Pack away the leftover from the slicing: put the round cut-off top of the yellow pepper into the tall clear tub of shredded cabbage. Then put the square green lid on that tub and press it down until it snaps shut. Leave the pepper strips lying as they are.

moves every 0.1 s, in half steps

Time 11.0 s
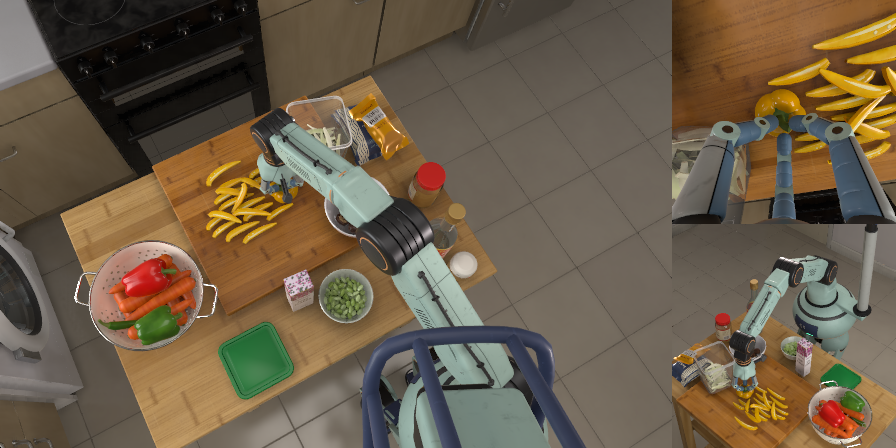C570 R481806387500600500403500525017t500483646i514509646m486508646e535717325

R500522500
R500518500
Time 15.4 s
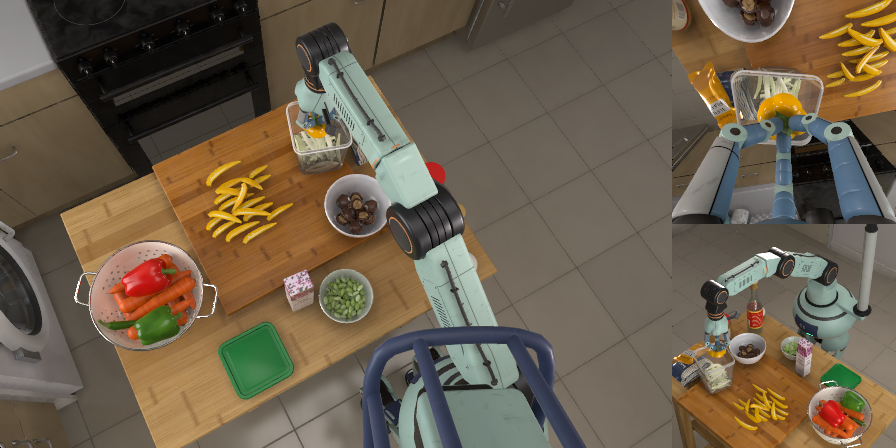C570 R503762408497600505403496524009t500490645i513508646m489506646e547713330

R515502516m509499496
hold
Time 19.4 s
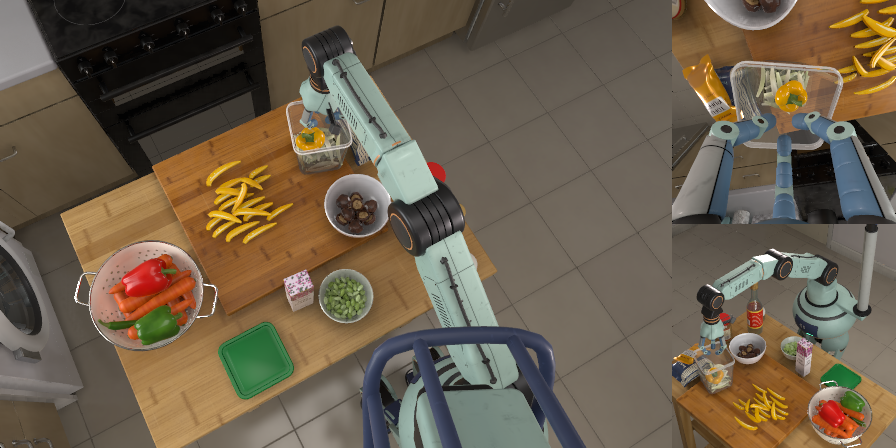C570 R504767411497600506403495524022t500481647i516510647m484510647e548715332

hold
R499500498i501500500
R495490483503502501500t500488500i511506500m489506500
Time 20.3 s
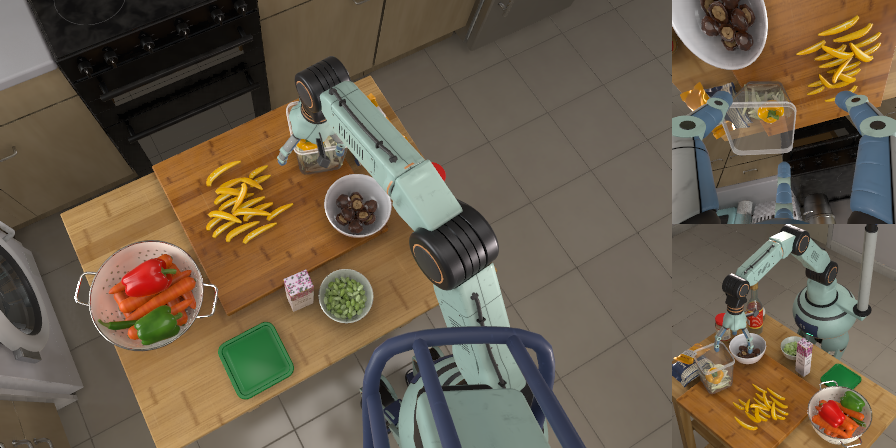C570 R497758389489599512405486529135t500425647i566538647m435538647e554691311

R470474398501506513500t500493499
R470480398500504515500t500495499
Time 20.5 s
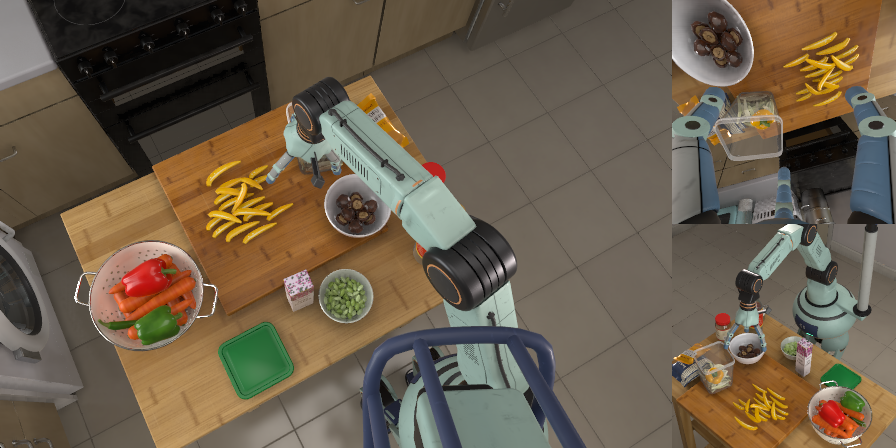C570 R494755378484598513407481531142t500420647i571541647m429541647e557685302

R469482396498504516500t500498499
R470484398495506515500
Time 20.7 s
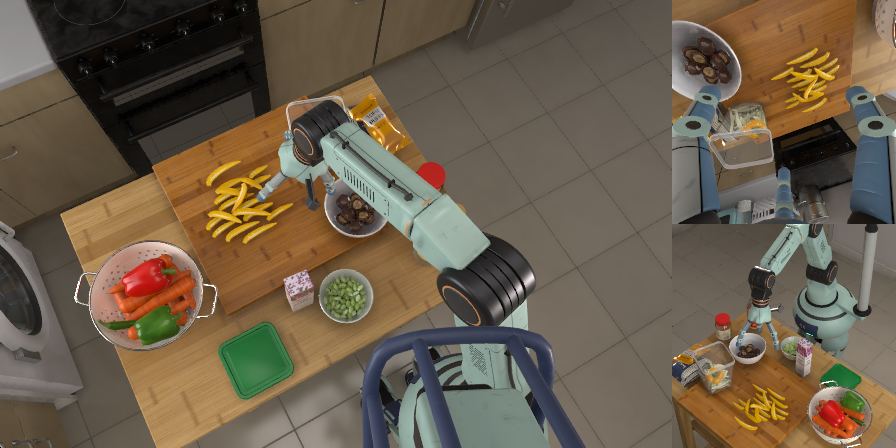C570 R490753366479597513409475532142t500417646i571541647m429541647e561680295

R470488398493506516500
R467498397490504517500
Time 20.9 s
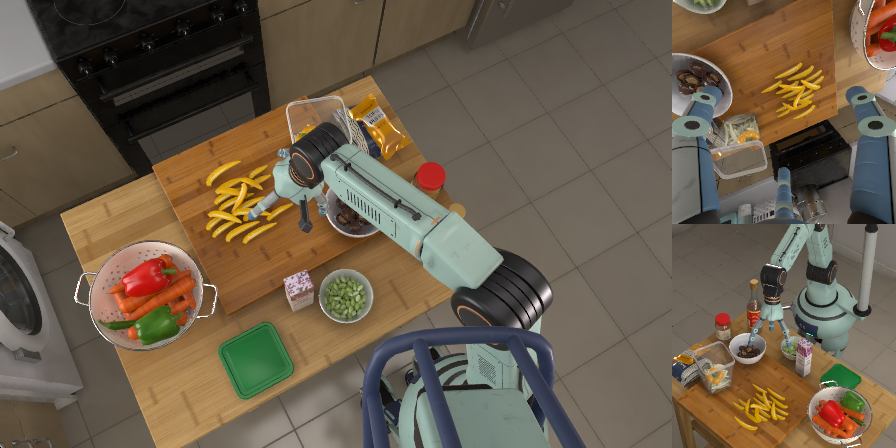C570 R487752355473596512411471535142t500418646i571541647m429541647e564677288

R468506399489502515500
R469516402488504513500
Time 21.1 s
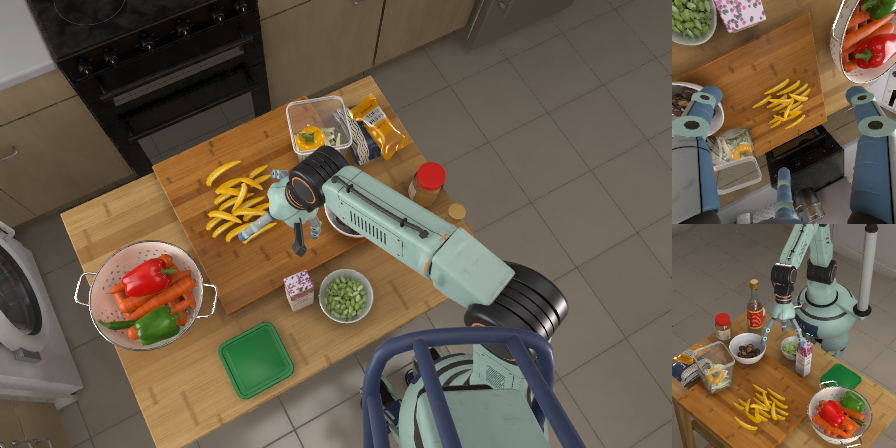C570 R483753344468594509413467537142t500418646i571541647m429541647e567675284

R471524402486504514500
R471534402484502515500
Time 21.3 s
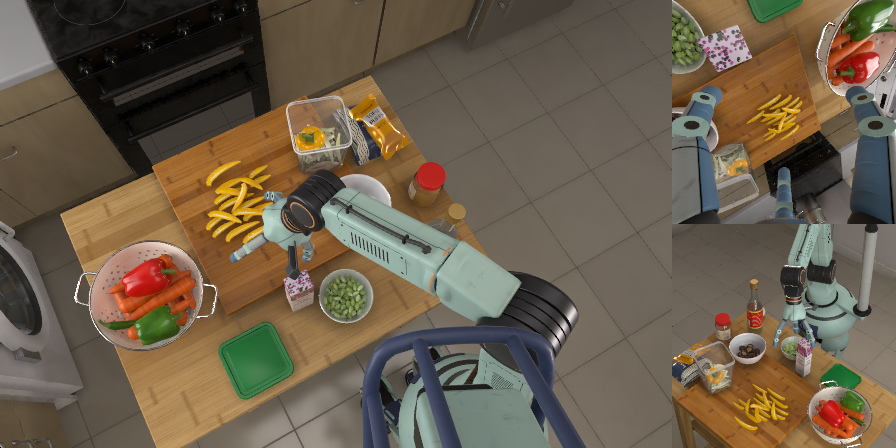C570 R480755333464593506416464540142t500418646i571541647m429541647e570674281

R470540404484502513500
R470548411483502511500
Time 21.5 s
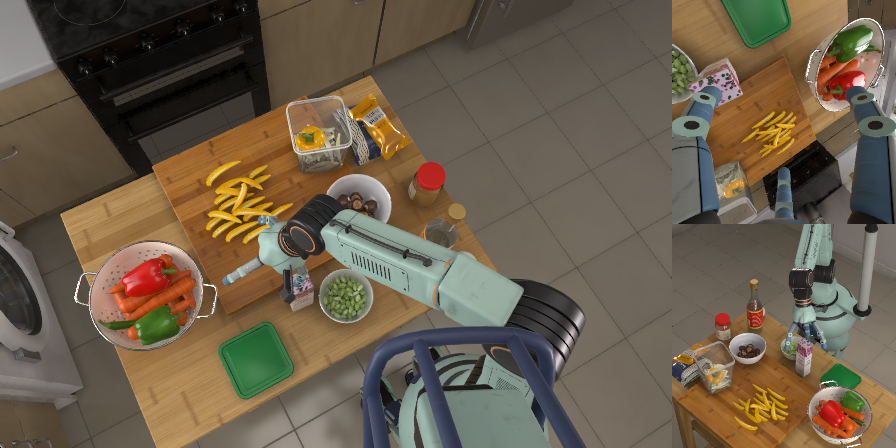C570 R477759322459591501418463543142t500418646i571541647m429541647e571673279

R472552414480502510500
R475558415480500508500
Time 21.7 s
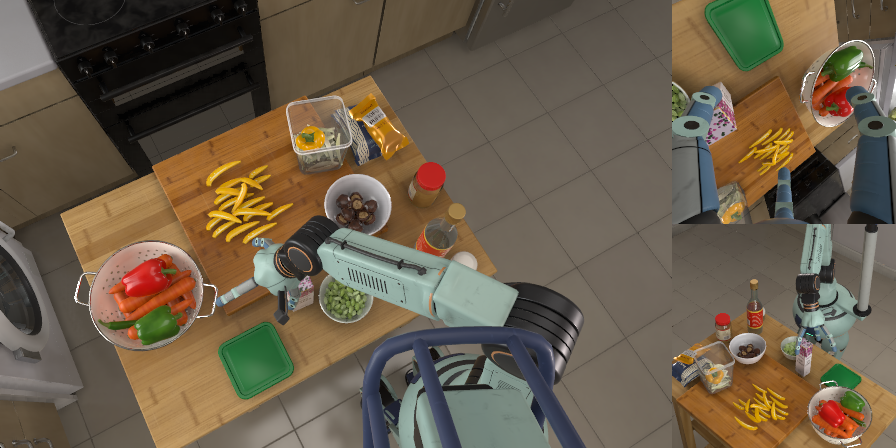C570 R474765313456590495420463547142t500418646i571541647m429541647e570673278

R473562416481500507500
R473564416481500506500
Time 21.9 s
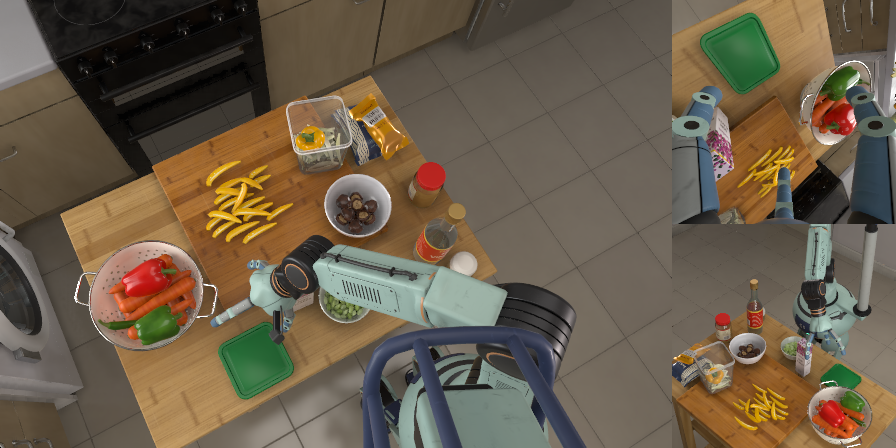C570 R471772303453588489421464549142t500418646i571541647m429541647e568674279

R474566420478500505500
R475570426480500504500
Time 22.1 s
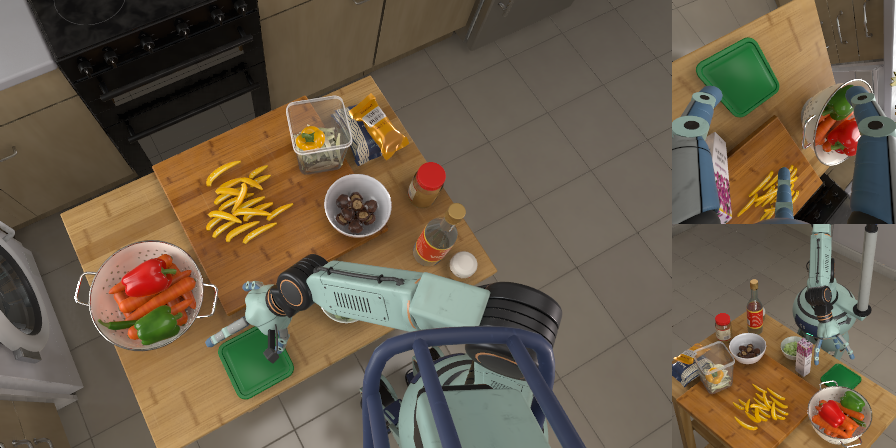C570 R468778294452586483421467552142t500418646i571541647m429541647e564675280

R477574432482500503500
R483578447486500502500
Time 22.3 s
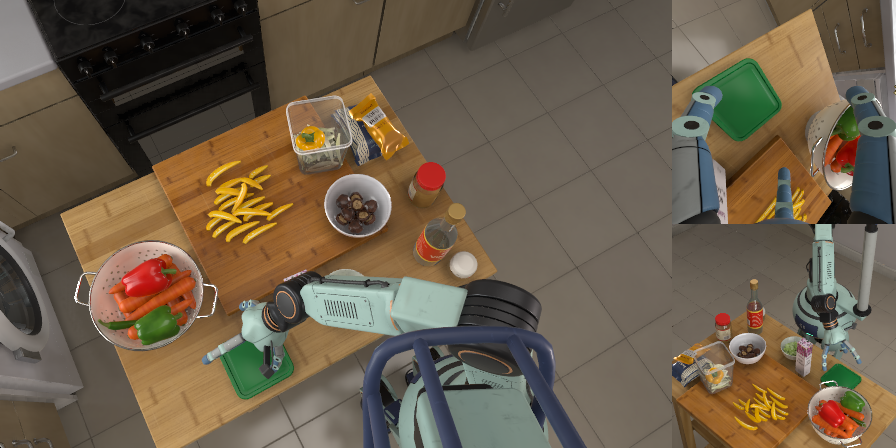C570 R466786286452585478422470555142t500418646i571541647m429541647e558677281

R488574464490498502500
R492562480
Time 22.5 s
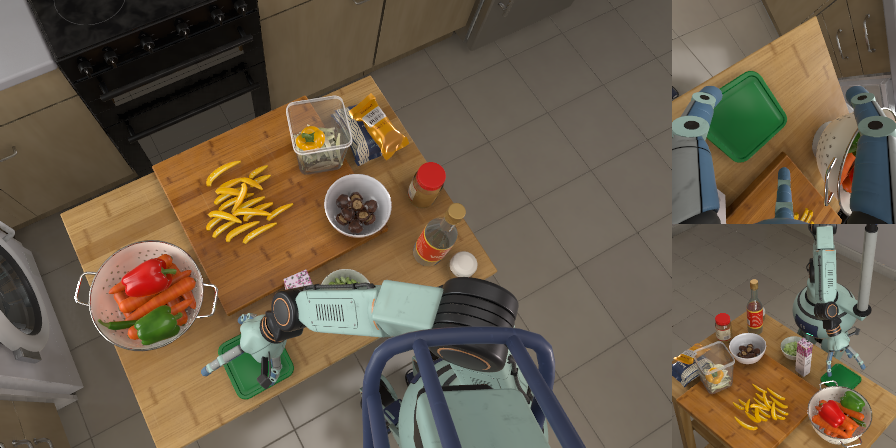C570 R464795282451584474422472555142t500418646i571541647m429541647e552679282

R495542493496500501500
R499522498
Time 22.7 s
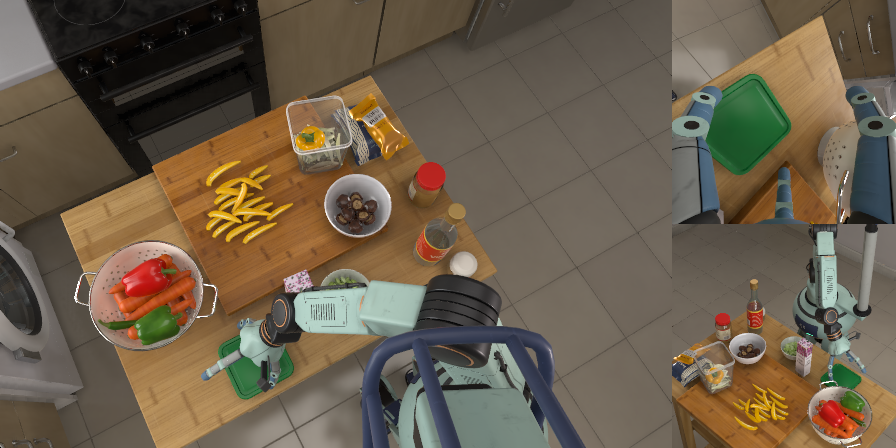C570 R464799281451583473422472556142t500418646i571541647m429541647e548681284

R500508500
hold
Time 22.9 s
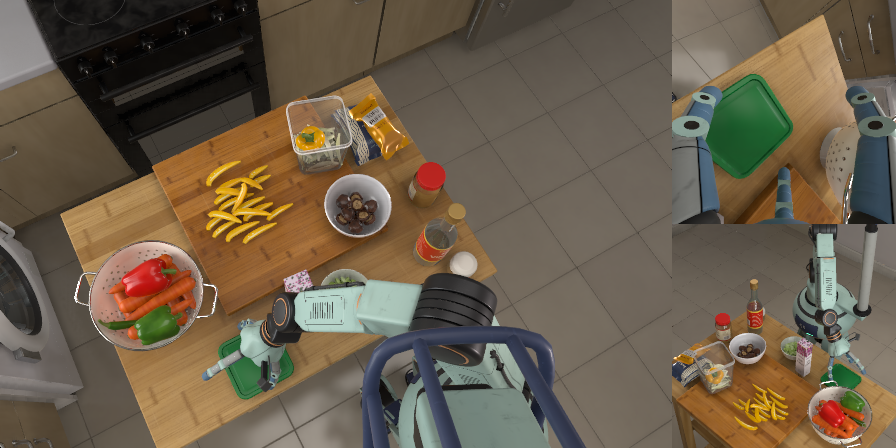C570 R464800281451583473422472556142t500418646i571541647m429541647e548682284

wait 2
Rt500495498i504502498m496502498
Rt500486492i512507492m487507492
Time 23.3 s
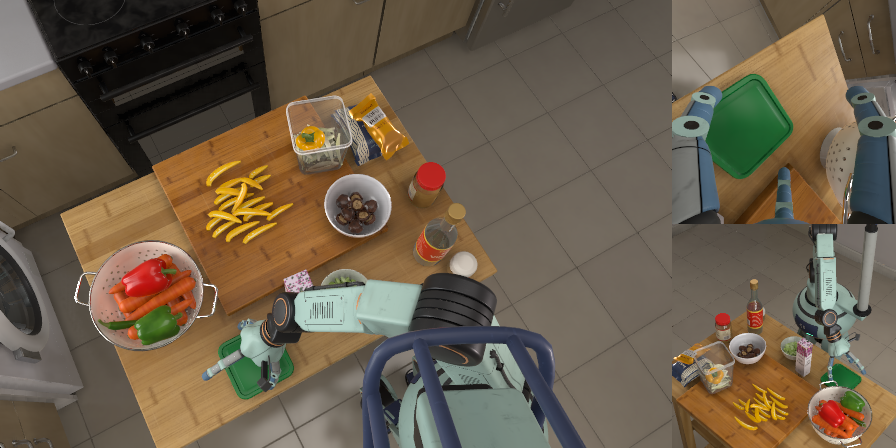C570 R464800281451583473422472556142t500417646i571541646m429541646e548682284

Rt500478485i520511486m480511486
Rt500479484i520512485m480512485
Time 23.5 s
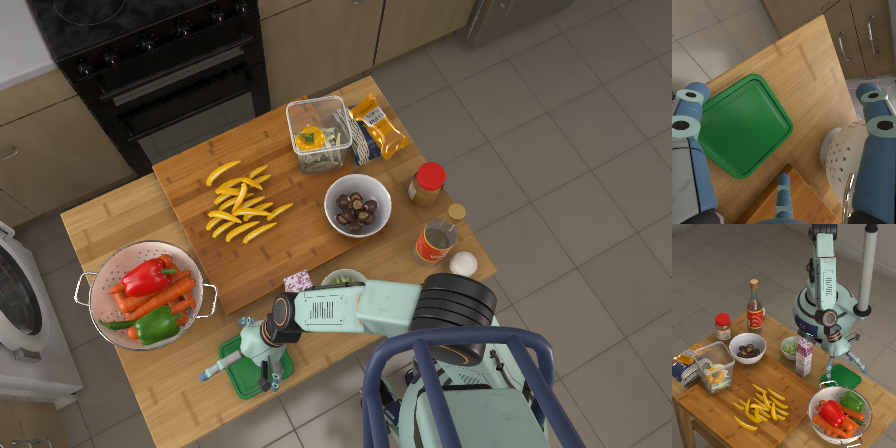C570 R464800281451583473422472556142t500404639i581547640m418547640e548682284

Rt500486488i514508488m486508488
Rt500494494
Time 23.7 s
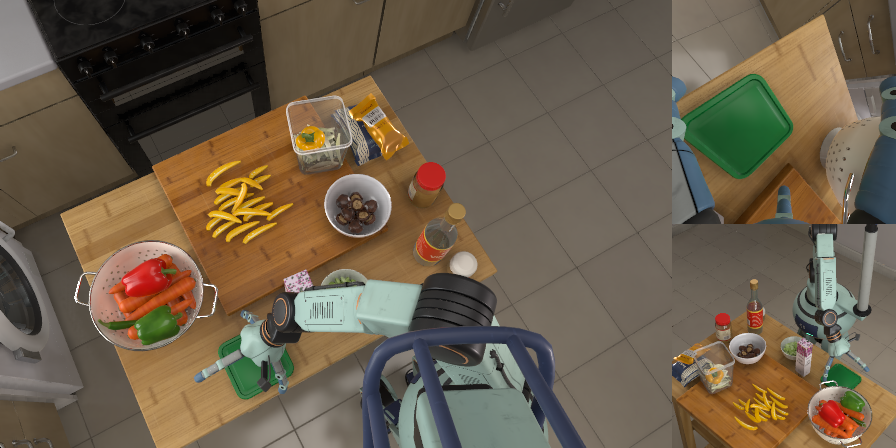C570 R464800281451583473422472556142t500393629i593554631m407554631e548682284

hold
hold
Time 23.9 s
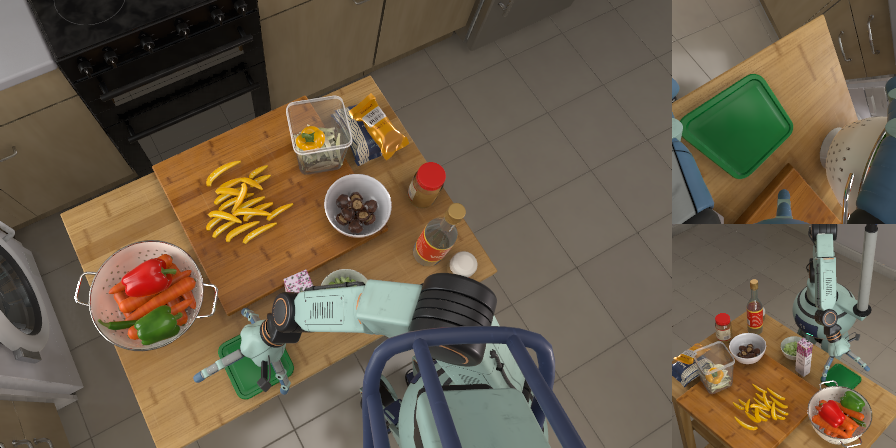C570 R464800281451583473422472556142t500391627i594554630m406554629e548682284

R500518500t500506505i495497503m506497504
R499534498t500512510m510494508
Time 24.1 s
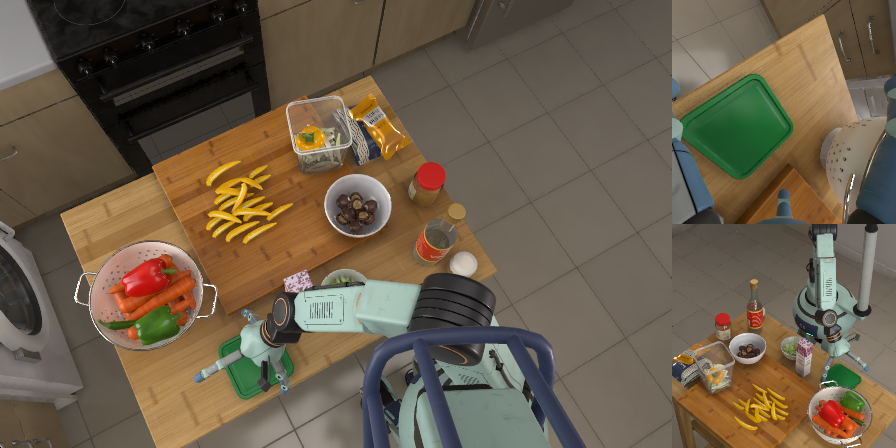C570 R464802281451583473422472556142t500392628i592553631m407554631e546682284

R497544497i495497503m505497503
R497544497t500506504i495497503m504498502
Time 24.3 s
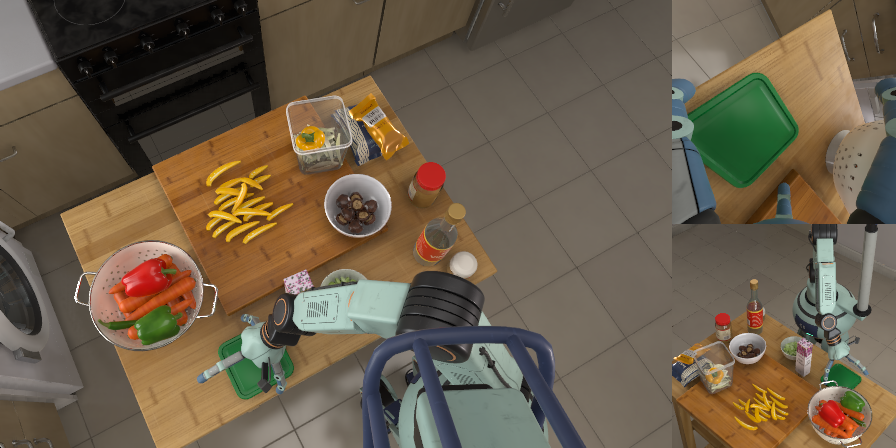C570 R464806280451583473422472556142t500401636i588551634m413550635e543684286

R497538499t500502501i496498503m503499501
R500530500t500502501m502499501
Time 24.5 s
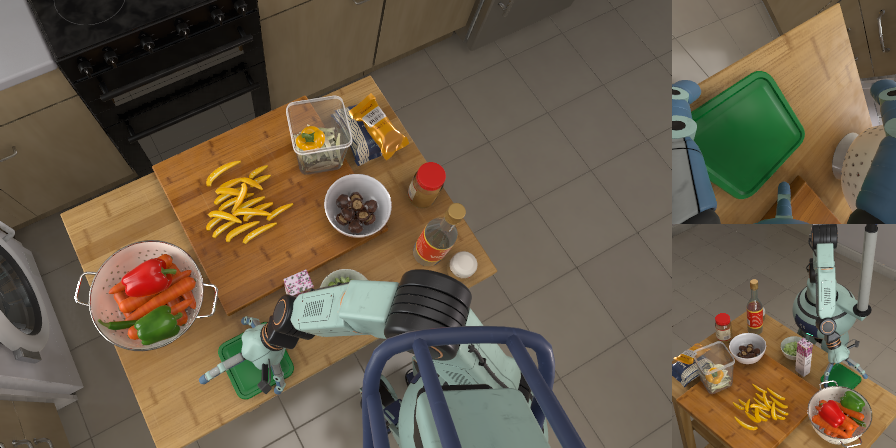C570 R463811280451583473422472556142t500403636i585549636m414550635e540686287

R500524500t500508504i490494506m509495506
R500518500t500501500i497498502m503498502
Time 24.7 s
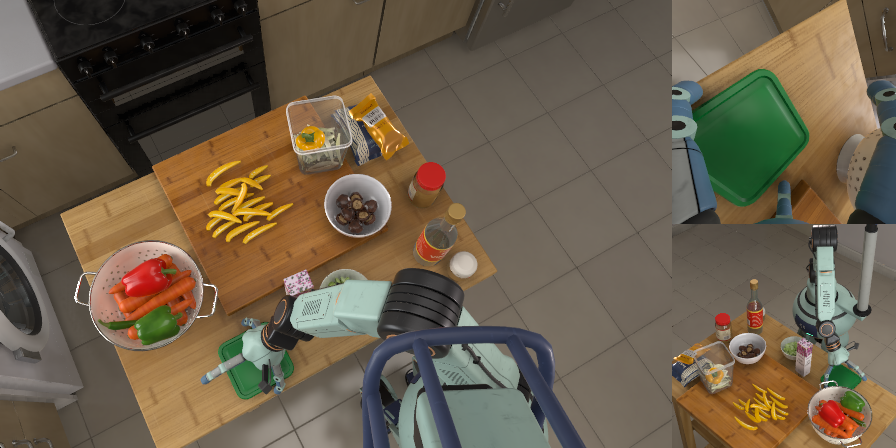C570 R463813280451583473422472556142t500406638i582548638m417548637e538688287

R500510500t500507503i489493506m511493506
Rt500507504i490494505m511492506
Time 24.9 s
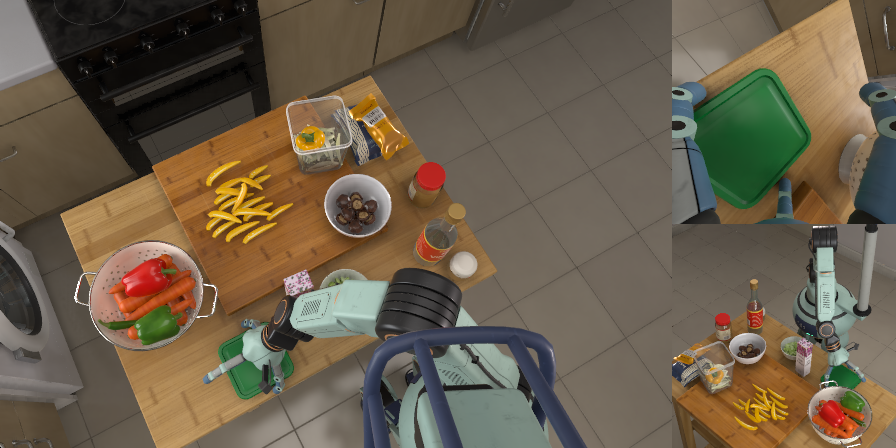C570 R463814280451583473422472556142t500407638i578545640m419549638e537688287

Rt500507504i490494505m512491507
Ri495497503m509492506
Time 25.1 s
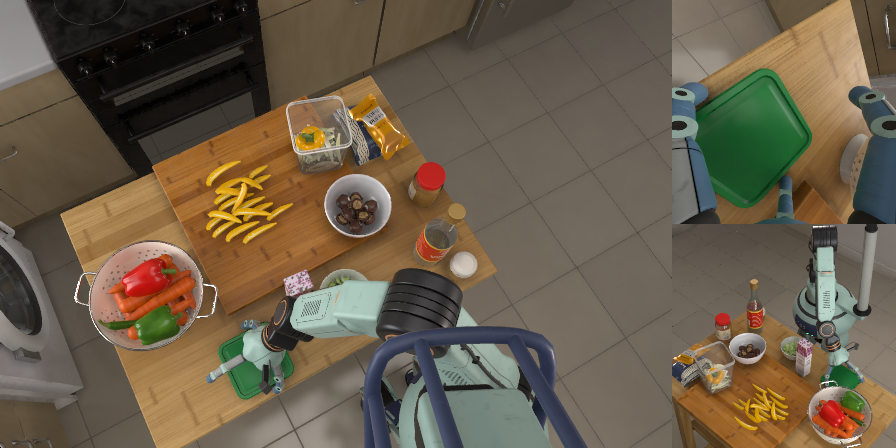C570 R464814280452583473422473556142t500408639i571541644m424548640e538688287

Rt500509505i497499503m508492506
R496504500t500508505m506493505
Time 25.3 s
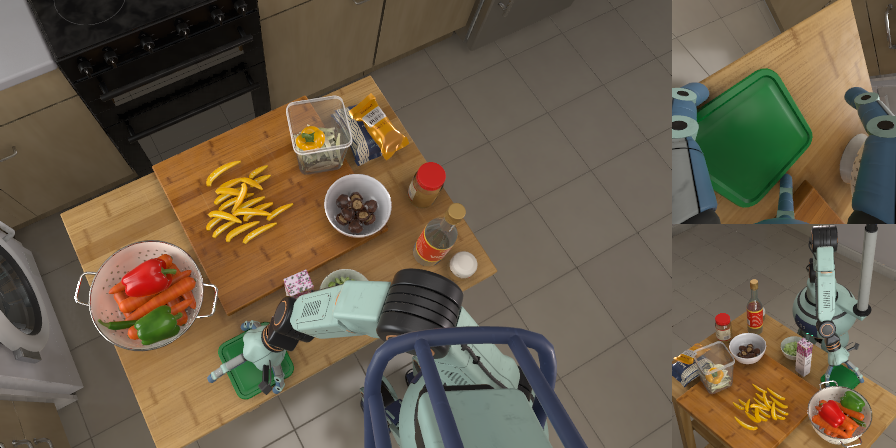C570 R464814280452583473422473556142t500409640i569540645m425547641e538688287

R496500500t500508505
Rt500509505i498499501m507492505
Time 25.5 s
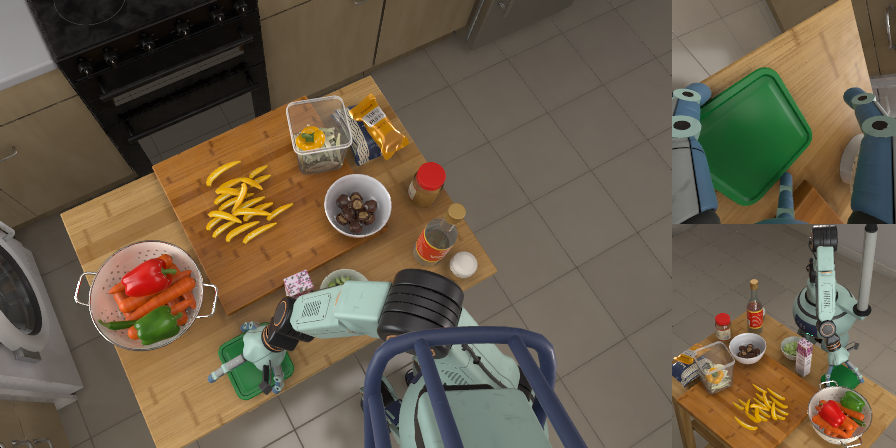C570 R464813280452584473422473556142t500411642i568540646m427546643e538688287

Rt500509505i498498502
Rm506494504
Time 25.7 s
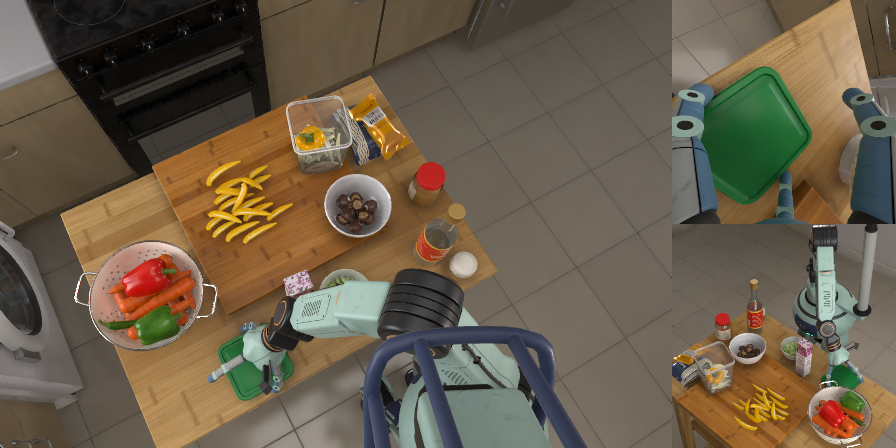C570 R464813280452583473422473556142t500411643i567539647m428545644e538688287

Rt500510504i498498501m507493504
Rt500510504i497498501m507493504
hold
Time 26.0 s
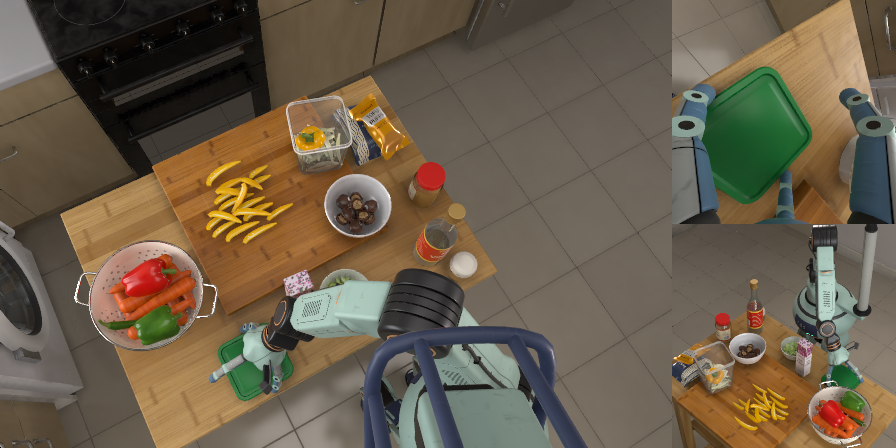C570 R464813280452583473422473556142t500413644i565537648m428545644e538688287

hold
hold
Rt500510504i499500501m507492504
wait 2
R494496500
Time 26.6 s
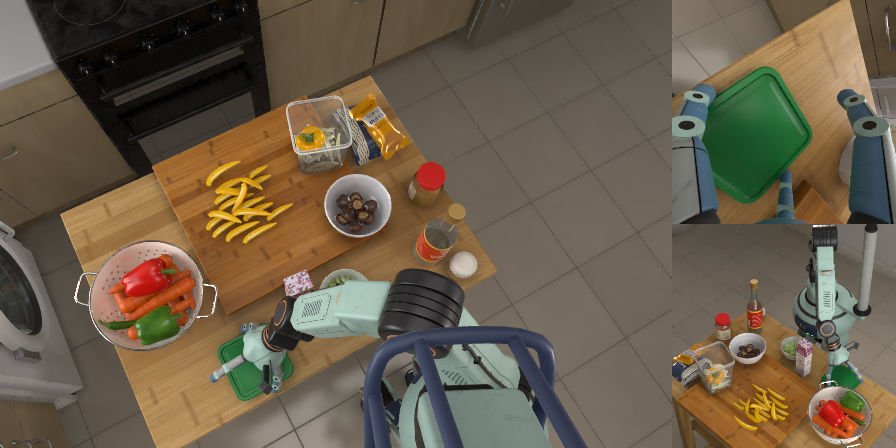C570 R464813280452583473422473556142t500413644i564537649m428545645e538688287

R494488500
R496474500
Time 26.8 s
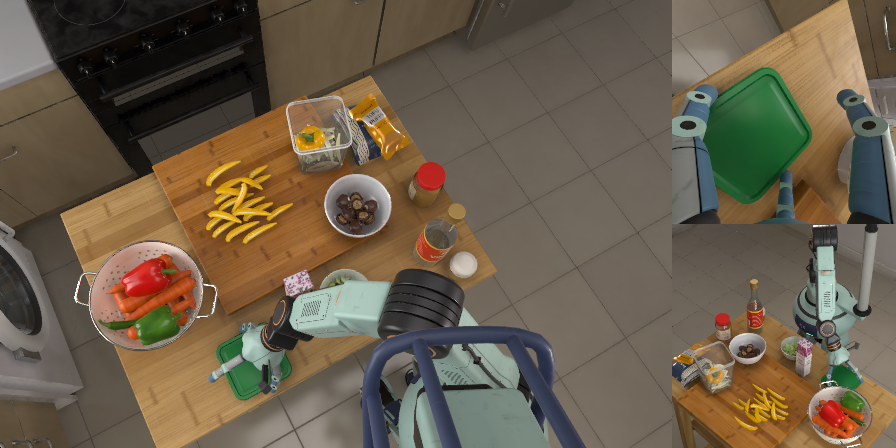C570 R463812280452583473422473556142t500414645i564537649m428545645e539687287

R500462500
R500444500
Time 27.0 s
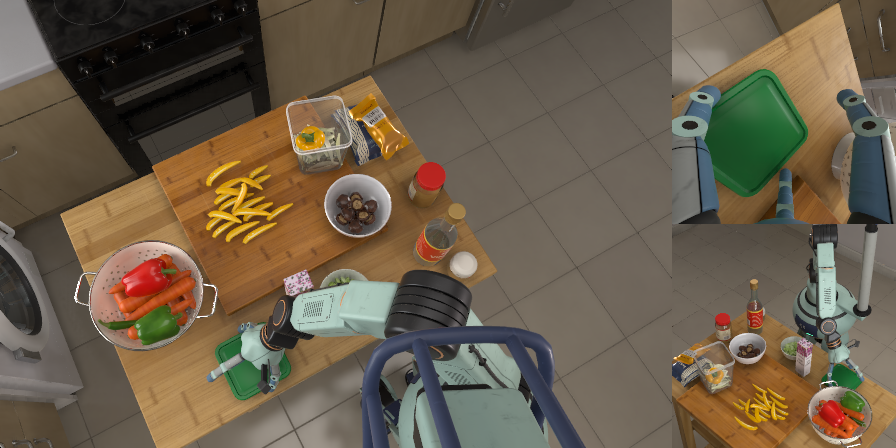C570 R463809280451583473422472556140t500420647i564537650m432540647e541685286

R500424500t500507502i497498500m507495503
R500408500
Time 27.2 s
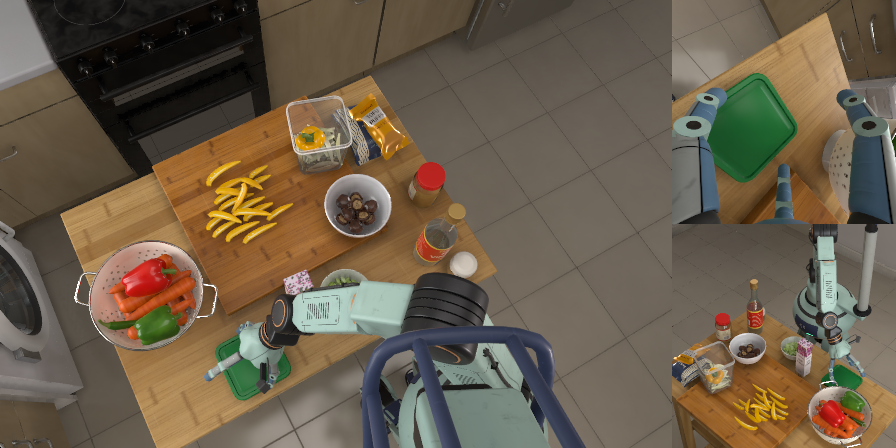C570 R463801280451583473422472556134t500423648i563536650m435537648e547682284

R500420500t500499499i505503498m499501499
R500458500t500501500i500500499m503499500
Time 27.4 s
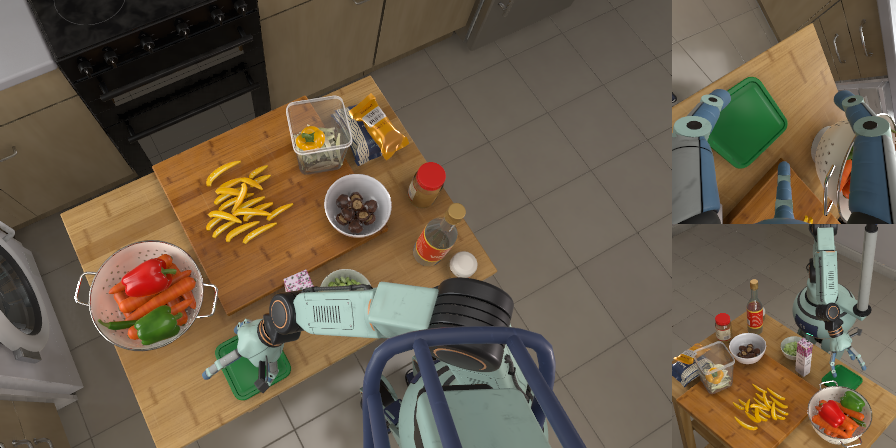C570 R463791280451583473422472556130t500425648i562536649m437536649e553678282

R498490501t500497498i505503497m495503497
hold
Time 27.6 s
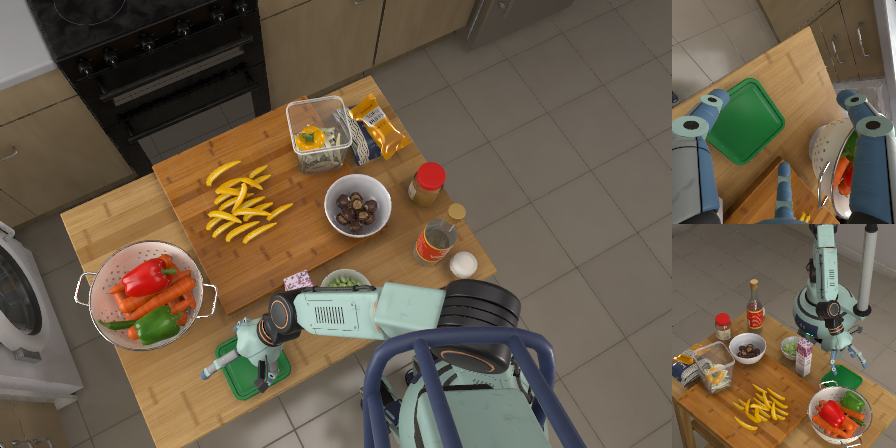C570 R463790280451583473422472556131t500425648i563537648m437537648e554678281

Rt500497499
Ri503501499
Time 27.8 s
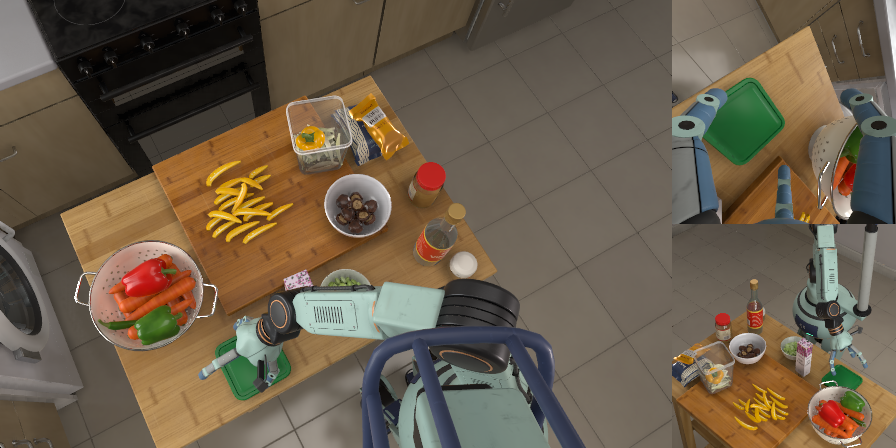C570 R463790280451583473422472556138t500423647i567538647m433539647e554678281

R499508498t500487495i512507495m489506495
R495522498t500477488i522513487m478512487
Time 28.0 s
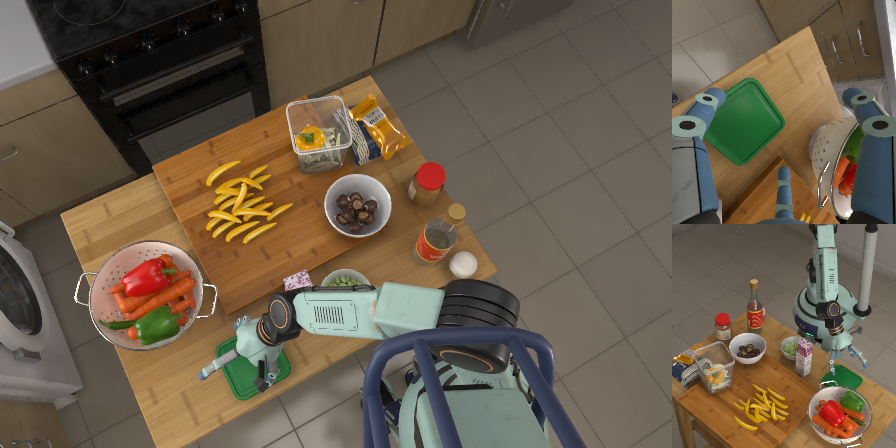C570 R463791280451583473422472556142t500419646i570540646m430540646e554678281

R495534498500498500500t500478487i520512487m480511487
R495540498t500486490i512507491
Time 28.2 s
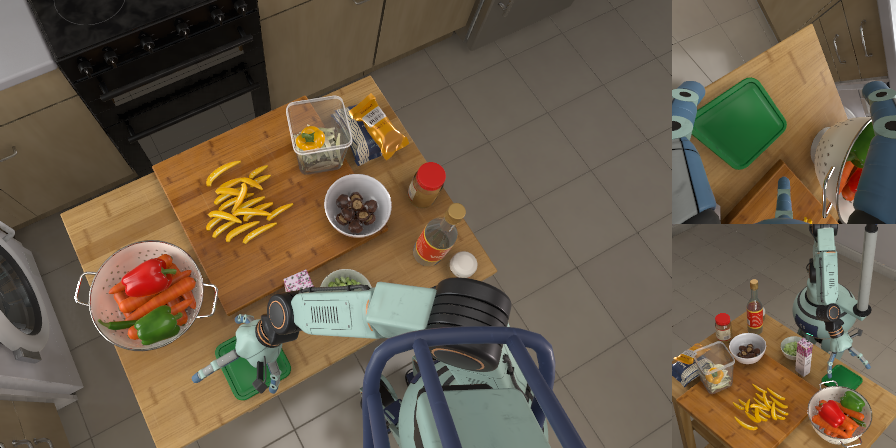C570 R462794280451583473422472555142t500402637i585549637m415549637e551680282

R495534498500498500500t500494495m495503496
R495528498t500499498
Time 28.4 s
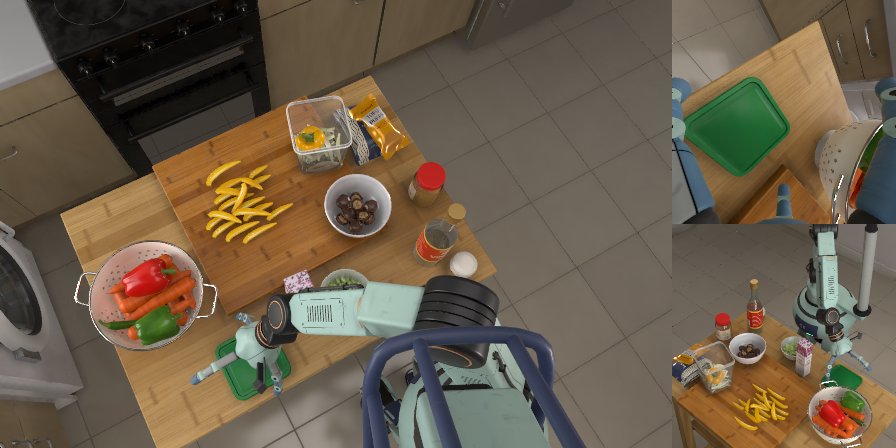C570 R462798279452583472421472555142t500396632i589551634m411551633e548681283

R497516499t500501500
hold
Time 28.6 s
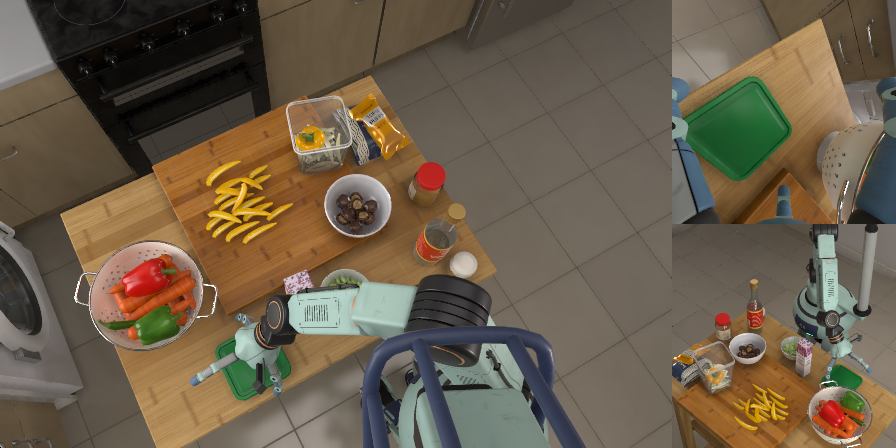C570 R461800279452583472421472555142t500397632i589552633m410552633e546682284

hold
R500518500t500502502i499499501m502499501
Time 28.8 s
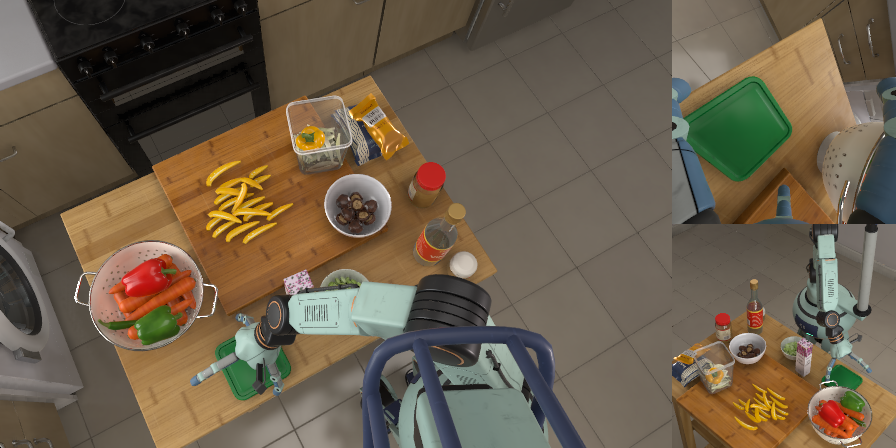C570 R462800279451583472421472555142t500397632i589552633m410552633e546682284

R500538500t500504504i496498502m504498503
R498548501t500504504m504498503
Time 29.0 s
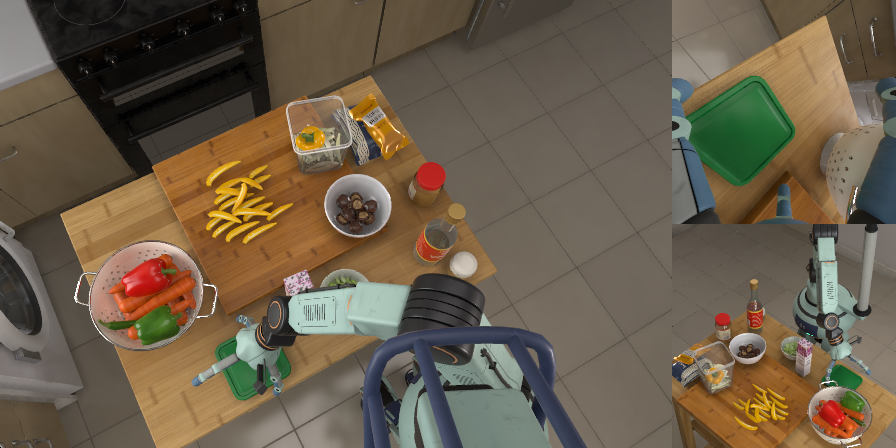C570 R462804279452583472421472555142t500399634i588551634m412551634e543684285

R499548503t500504503i496498502m504498503
R501542502t500504502i497498502m503498502
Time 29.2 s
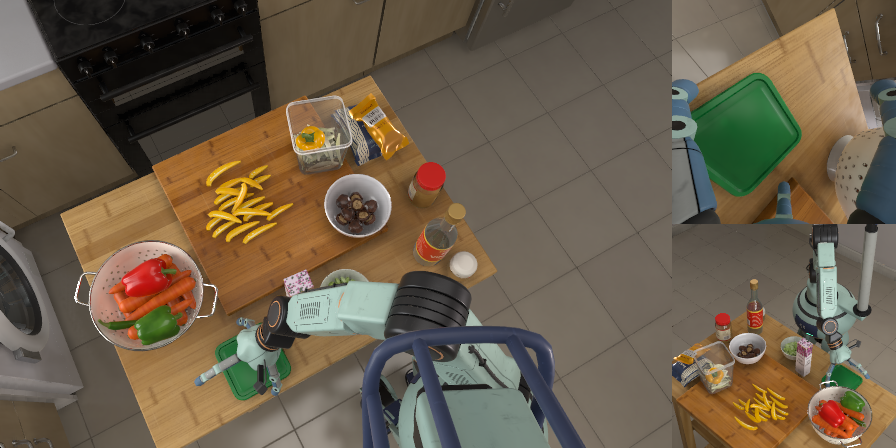C570 R461809280451583472421472555142t500402636i585549635m414550636e540686286

R500532500t500510505i489493507m511493506
R499524498t500502501i499499501m504498502
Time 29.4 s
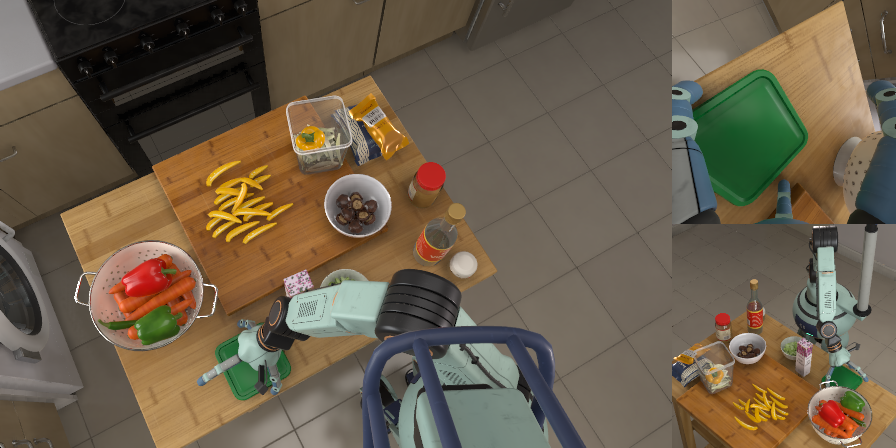C570 R461813280451583472421472555142t500406638i582547638m418547638e537688287

R502520499t500504503i494497504m508495505
R502518499t500495498i505503498m495501498
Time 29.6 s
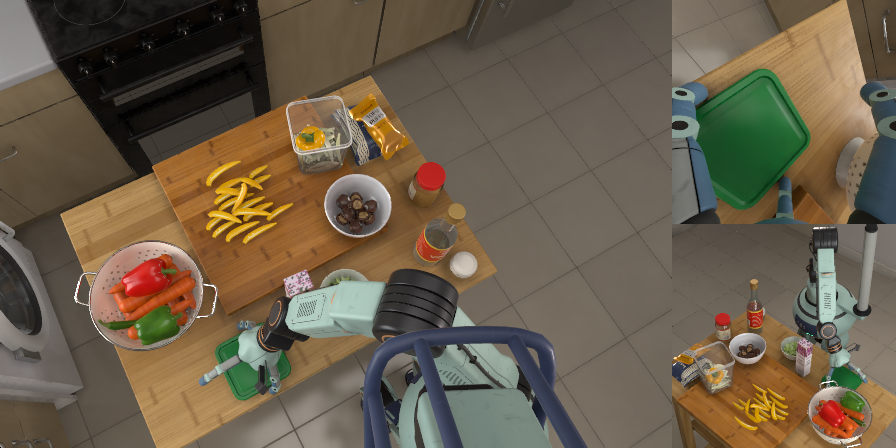C570 R462814280452583472421473555142t500408639i580546639m421549639e536689287

Rm494500498
Rt500492496m492500497
